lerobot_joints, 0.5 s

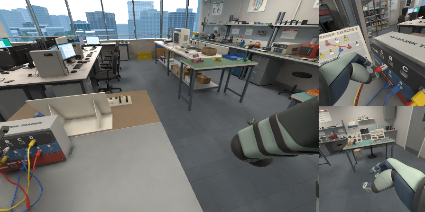R joints 157 8 -7 131 53 18 117, 451 -465 1127, 77 -31 -56, -38 -93 -1, 19, tips 13 17 104, 13 61 105, 5 36 62, -8 34 56. L joints 126 6 -38 82 0 -1 86, 616 549 1064, 63 3 -78, 0 -100 -4, 3, tips 15 -29 104, 14 -50 104, 6 -38 52, -8 -36 46. Torso joints 761. Base. Camera 144 -15 1517, 84 -15 -52, -17 -99 0
{"right_j1.pos": 156.7, "right_j2.pos": 8.2, "right_j3.pos": -6.8, "right_j4.pos": 130.9, "right_j5.pos": 53.0, "right_j6.pos": 17.7, "right_j7.pos": 117.5, "right_grip.pos": 24, "right_thumb_x.pos": 13.0, "right_thumb_y.pos": 17.3, "right_thumb_z.pos": 104.5, "right_index_x.pos": 12.5, "right_index_y.pos": 61.3, "right_index_z.pos": 105.1, "right_middle_x.pos": 5.4, "right_middle_y.pos": 36.5, "right_middle_z.pos": 62.3, "right_ring_x.pos": -8.3, "right_ring_y.pos": 34.0, "right_ring_z.pos": 55.7, "left_j1.pos": 125.9, "left_j2.pos": 6.4, "left_j3.pos": -38.0, "left_j4.pos": 81.9, "left_j5.pos": 0.3, "left_j6.pos": -0.9, "left_j7.pos": 85.8, "left_grip.pos": 3, "left_thumb_x.pos": 14.8, "left_thumb_y.pos": -28.9, "left_thumb_z.pos": 103.7, "left_index_x.pos": 14.4, "left_index_y.pos": -50.0, "left_index_z.pos": 104.4, "left_middle_x.pos": 5.7, "left_middle_y.pos": -38.1, "left_middle_z.pos": 52.5, "left_ring_x.pos": -8.3, "left_ring_y.pos": -36.0, "left_ring_z.pos": 46.5, "t1.pos": 760.8, "forward.pos": 0.0, "left.pos": 0.0, "turn_left.pos": 0.0}

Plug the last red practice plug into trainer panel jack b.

{"right_j1.pos": 156.8, "right_j2.pos": 8.2, "right_j3.pos": -6.8, "right_j4.pos": 131.0, "right_j5.pos": 53.0, "right_j6.pos": 17.7, "right_j7.pos": 117.5, "right_grip.pos": 24, "right_thumb_x.pos": 12.7, "right_thumb_y.pos": 17.0, "right_thumb_z.pos": 104.3, "right_index_x.pos": 12.2, "right_index_y.pos": 61.7, "right_index_z.pos": 104.8, "right_middle_x.pos": 5.3, "right_middle_y.pos": 36.8, "right_middle_z.pos": 62.0, "right_ring_x.pos": -8.3, "right_ring_y.pos": 33.8, "right_ring_z.pos": 56.4, "left_j1.pos": 124.4, "left_j2.pos": 7.1, "left_j3.pos": -37.1, "left_j4.pos": 76.8, "left_j5.pos": 1.0, "left_j6.pos": -5.3, "left_j7.pos": 86.7, "left_grip.pos": 1, "left_thumb_x.pos": 14.8, "left_thumb_y.pos": -44.8, "left_thumb_z.pos": 97.7, "left_index_x.pos": 16.4, "left_index_y.pos": -34.5, "left_index_z.pos": 97.9, "left_middle_x.pos": 5.6, "left_middle_y.pos": -37.3, "left_middle_z.pos": 53.1, "left_ring_x.pos": -8.2, "left_ring_y.pos": -35.3, "left_ring_z.pos": 47.2, "t1.pos": 760.8, "forward.pos": 0.1, "left.pos": 0.0, "turn_left.pos": 0.0}
